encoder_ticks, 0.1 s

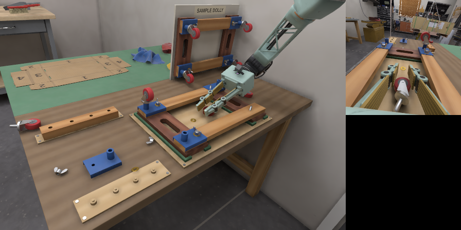R joints 31 75 68 52 88 31, 854 -182 853, 0 92 -40, 100 0 0, 34. Torso joints 180. Base. Camera 358 417 1297, 64 -55 -54, -62 -78 7
2399,2900,2819,2639,3051,2404,34,180,0,0,2048

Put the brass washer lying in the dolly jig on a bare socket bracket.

2398,2898,2824,2640,3046,2402,34,180,0,0,2048
